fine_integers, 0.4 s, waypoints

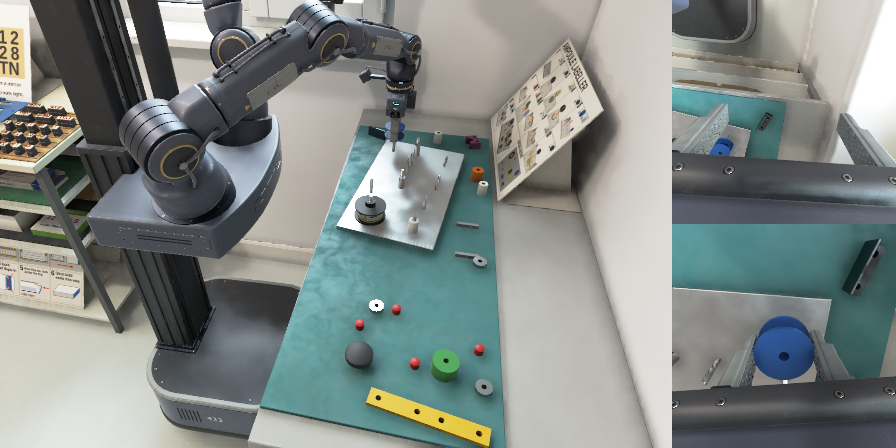R 439 277 83, 0 0 -100, 4 100 0, 51. L 233 417 282, 0 0 -100, 0 100 0, 110. Base. Camera 461 -833 714, -12 74 -66, 99 16 0
43866,27694,8334,-681,-31398,-57,5058,23282,41725,28206,-1,-31396,8,11000,0,0,0

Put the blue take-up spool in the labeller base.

44024,27801,7857,-599,-31388,-37,4069,23296,41626,28292,0,-31406,-7,11000,16,30,1
